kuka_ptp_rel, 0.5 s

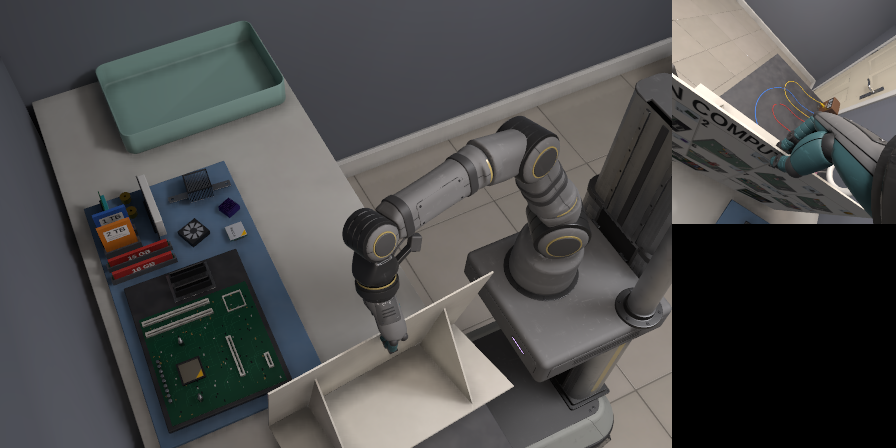R joints 22 19 37 75 10 83 -73, 467 97 299, -2 -26 -97, 9 96 -26, 0, tips 12 32 104, 19 41 105, 6 44 104. Torso joints 515. Base. Camera 760 590 1398, -23 -54 -81, -91 42 -2

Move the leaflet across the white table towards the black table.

PTP_REL {A1 0.66, A2 -2.81, A3 -0.65, A4 3.92, A5 0.87, A6 -3.61, A7 2.99}
